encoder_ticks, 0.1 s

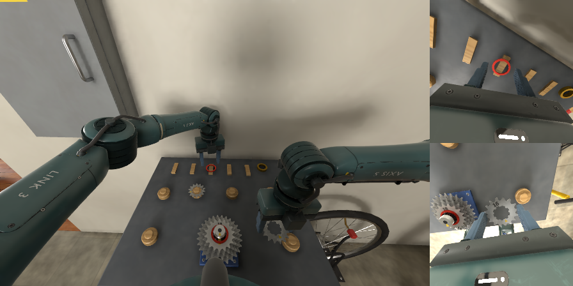R joints 94 48 -95 137 -89 86 -94, 297 -148 99, 0 0 -100, 4 -100 0, 65. L joints 91 -1 -108 42 -76 78 -125, 592 20 44, 0 0 -100, 22 -97 0, 57. Torso joints 415. Base. Head 0 35. Camera 117 0 479, 81 0 -58, 0 -100 0
3121,2599,965,3609,1030,3031,982,65,3079,2035,822,2530,1181,2941,625,57,415,0,0,2048,2048,2452

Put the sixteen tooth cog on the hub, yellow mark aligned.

3126,2453,992,3558,1057,3039,1162,51,3078,2035,822,2531,1181,2940,626,57,415,0,0,2048,2047,2452
